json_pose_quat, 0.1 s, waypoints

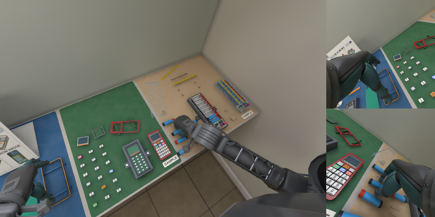R 338 -180 841, 4 0 -100, 100 -4 4, 14, tips 15 26 125, 15 67 126, 6 43 74, -10 40 66. L 368 313 980, 0 1 -100, -100 0 0, 96, tips 15 12 123, 21 -106 124, 4 -106 125, -13 -107 122. Base. Camera 184 50 1499, 39 -30 -87, -51 -86 7
{"right": {"position": [0.338, -0.180, 0.841], "rotation": [0.016, 0.722, 0.692, 0.016], "gripper": 0.014, "thumb": [0.015, 0.026, 0.125], "index": [0.015, 0.067, 0.126], "middle": [0.006, 0.043, 0.074], "ring": [-0.010, 0.040, 0.066]}, "left": {"position": [0.368, 0.313, 0.980], "rotation": [0.003, -0.707, 0.707, 0.002], "gripper": 0.096, "thumb": [0.015, 0.012, 0.123], "index": [0.021, -0.106, 0.124], "middle": [0.004, -0.106, 0.125], "ring": [-0.013, -0.107, 0.122]}, "base": [0.000, 0.000, 0.000]}

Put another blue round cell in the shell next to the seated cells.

{"right": {"position": [0.338, -0.180, 0.837], "rotation": [0.016, 0.719, 0.695, 0.017], "thumb": [0.015, 0.027, 0.124], "index": [0.015, 0.067, 0.125], "middle": [0.006, 0.044, 0.074]}, "left": {"position": [0.368, 0.312, 0.980], "rotation": [0.000, -0.707, 0.707, 0.000]}}
